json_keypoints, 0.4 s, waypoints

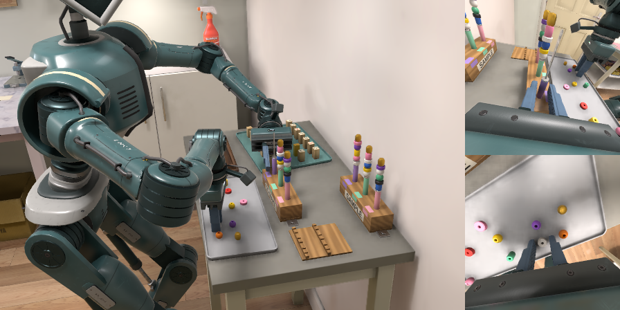R 315 -142 818, 0 0 -100, -5 -100 0, 27. L 457 35 866, 3 -94 -34, -100 -4 0, 22. Base. Camera 423 -1051 1478, -6 88 -47, 100 4 -6
{"right": {"points": [314.7, -142.5, 938.0, 316.0, -118.6, 818.1, 313.7, -165.9, 817.9]}, "left": {"points": [453.2, 148.2, 907.1, 436.2, 34.7, 866.2, 478.3, 36.2, 866.1]}, "base": [0.0, 0.0, 0.000]}

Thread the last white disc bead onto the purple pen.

{"right": {"points": [314.7, -142.7, 938.2, 315.6, -127.2, 818.3, 314.2, -157.5, 818.2]}, "left": {"points": [453.8, 146.5, 906.6, 447.9, 33.4, 865.6, 468.0, 34.2, 865.5]}, "base": [-0.1, -0.1, 0.000]}
